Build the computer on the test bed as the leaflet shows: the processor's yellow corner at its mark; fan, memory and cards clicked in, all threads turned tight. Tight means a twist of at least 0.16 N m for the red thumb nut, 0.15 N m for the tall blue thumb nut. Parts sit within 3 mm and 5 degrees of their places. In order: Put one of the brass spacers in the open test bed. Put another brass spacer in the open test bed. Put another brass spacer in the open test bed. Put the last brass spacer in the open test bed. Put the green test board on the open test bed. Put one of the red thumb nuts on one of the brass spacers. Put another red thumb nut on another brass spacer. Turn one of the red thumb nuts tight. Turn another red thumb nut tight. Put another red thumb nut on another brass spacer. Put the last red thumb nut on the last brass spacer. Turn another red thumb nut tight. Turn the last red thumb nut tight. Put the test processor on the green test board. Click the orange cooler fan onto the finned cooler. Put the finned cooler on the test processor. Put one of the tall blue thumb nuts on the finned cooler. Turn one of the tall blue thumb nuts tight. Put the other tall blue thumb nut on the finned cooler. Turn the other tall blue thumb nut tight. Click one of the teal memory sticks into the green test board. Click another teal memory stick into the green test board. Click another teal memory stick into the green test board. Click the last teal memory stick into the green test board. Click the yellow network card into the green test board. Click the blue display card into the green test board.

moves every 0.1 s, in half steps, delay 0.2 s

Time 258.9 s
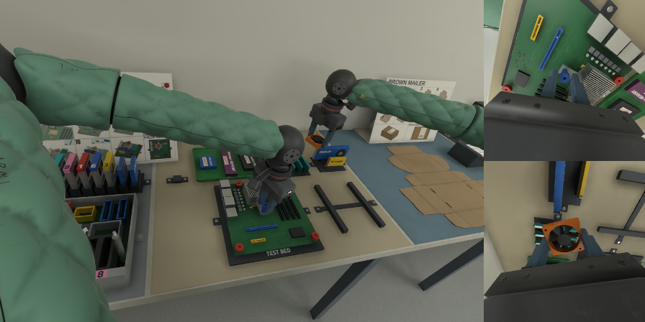C539 R585614426500600500556500417059e694560362 L534628356500600500438500578025e420535316

L499496497502386501500e509494505
L499498497500384500500
L499496497500388500500e503502504
L499498497500386500500e504500505
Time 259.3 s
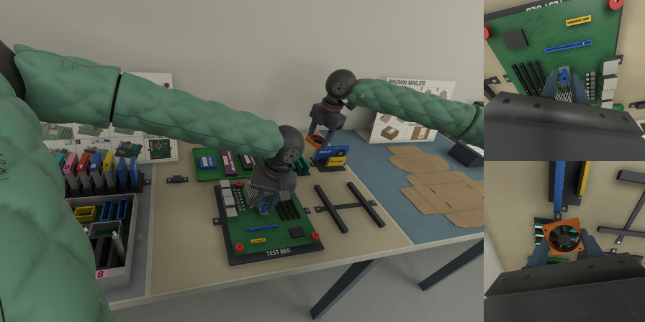C539 R585614426500600500556500417059e694560362 L533628356500600500400500507025e421533317

L499498497500384500500
L499498497500388500500e503502504
L498496499500386500500
L499496497502386501500e506498506
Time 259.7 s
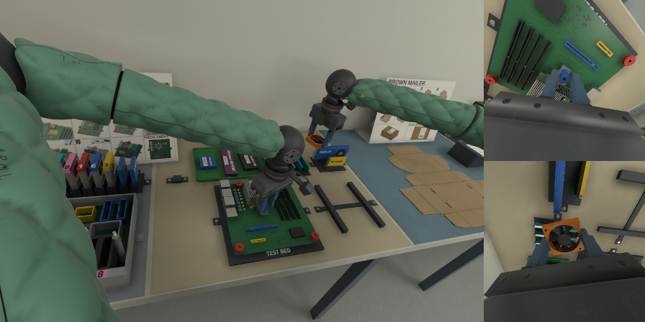C539 R585614426500600500556500417059e694560362 L534628356500600500426500432025e421532317

L499498497500406500489
L499496497500448500500e504502505
hold
hold
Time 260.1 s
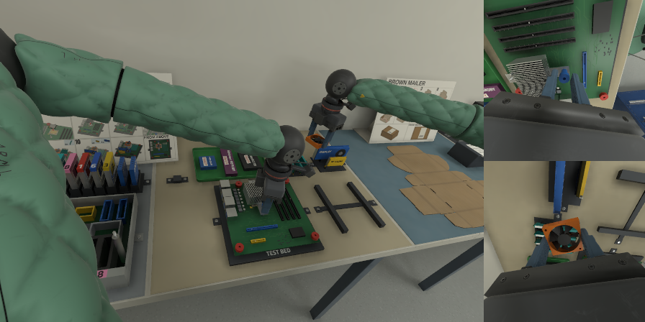C539 R585614426500600500556500417059e694559362 L534628356500600500493500400025e422530317

L499498497500522500500
L499498497500564500495e500512504
L498498499501598498500
L498498499501610498500e501512503
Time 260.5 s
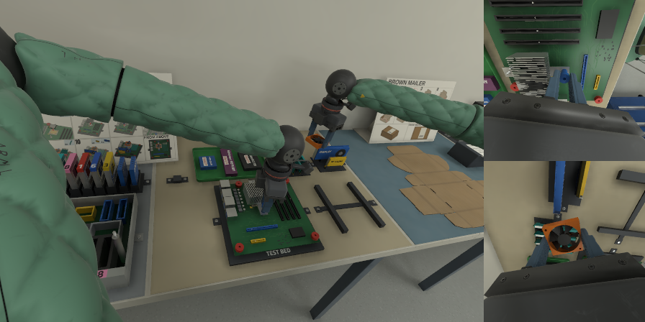C539 R585614426500600500556500417059e694559362 L534628356500600500496500400018e422530317

L498498499501612498500
L498498499500614500500
L498498499500616500500e502514505
L498498499500616500500
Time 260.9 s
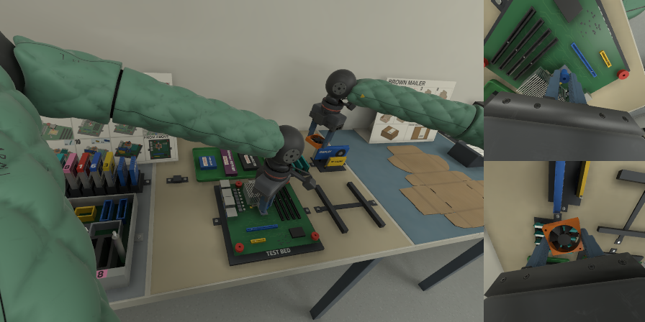C539 R585614425500600500556500417059e694560362 L534628356500600500429500429017e421531316

L498498499501612498500
L498498499501612498500e496518503
L498498499501614498500
L500498500502616501500e502510505
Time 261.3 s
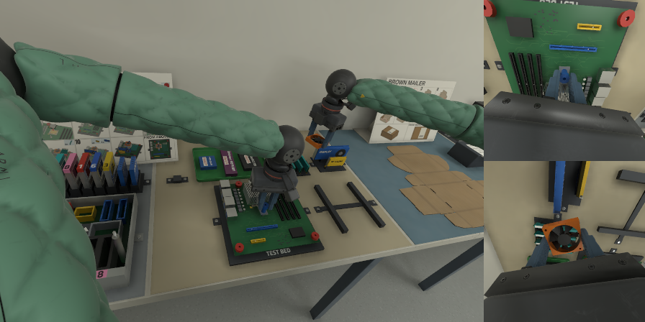C539 R585614426500600500556500417059e694560362 L533628356500600499400500503017e420534316

L500496500503616499500
L501496498501614498500e503510504
L501496498500616500500
L501496498500614500500e502512505
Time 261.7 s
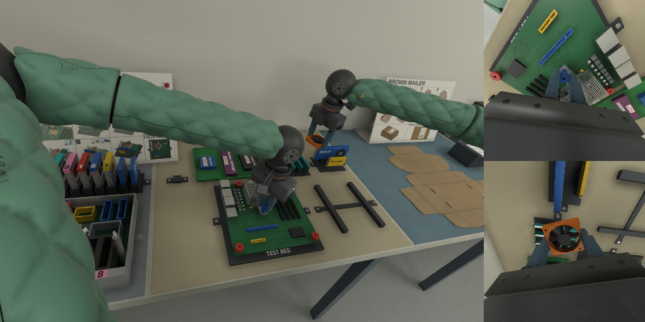C539 R585614426500600500556500417059e694560362 L533628356500600500434500575017e420535316

L501496498500614500500
L501496498501614498500e501512503
L499496497501616498500
L499496497501614498500e499514502
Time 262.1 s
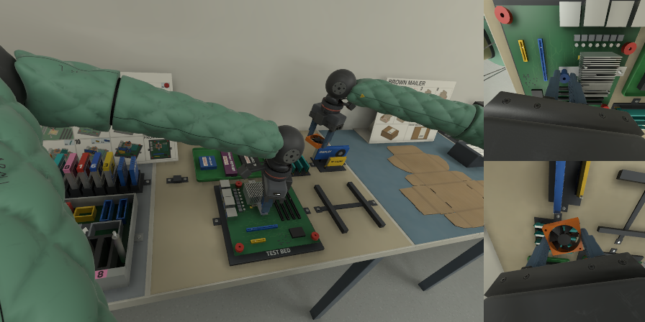C539 R585614426500600500556500417059e694559362 L533628356500600500509500600017e420536317

L499496497500616500500
L501496498500614500500e500510504
L499496497500614500500
L499496497500612500500e501510503
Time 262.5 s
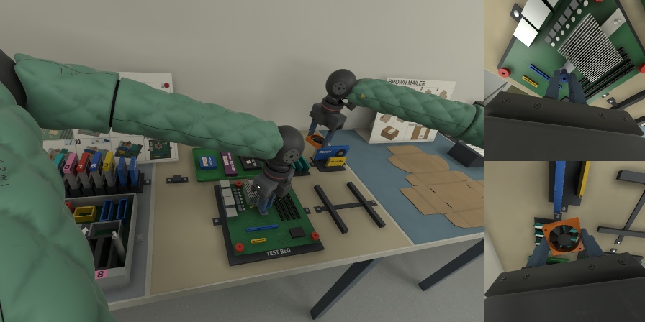C539 R585614426500600500556500417059e694559361 L533628356500600500579500561017e419537316

L499496497498616499500
L499496497498616499500e501510503
L499496497500616500500
L499496497501612498500e501510503
